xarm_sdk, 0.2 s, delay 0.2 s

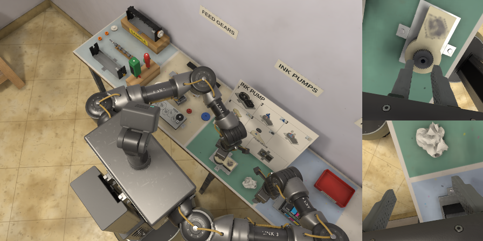R 407 -348 117, 0 1 -100, 99 13 0, 85. L 411 -103 86, 0 0 -100, -96 -29 0, 27. Base. Camera -27 -244 1385, 28 28 -92, 76 -65 3
right.set_servo_cartesian([407.3, -348.2, 116.7, 179.9, -0.3, 97.5])
right.set_gripper_position(659)
left.set_servo_cartesian([410.6, -103.5, 86.0, -179.9, -0.1, -73.1])
left.set_gripper_position(212)
base.move(0.0, 0.0, 0.0)

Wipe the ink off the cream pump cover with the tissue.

right.set_servo_cartesian([433.9, -288.7, 98.0, 179.9, -0.2, 97.5])
left.set_servo_cartesian([411.5, -18.1, 122.2, -179.9, -0.1, -73.1])
base.move(-0.1, 0.0, 0.0)
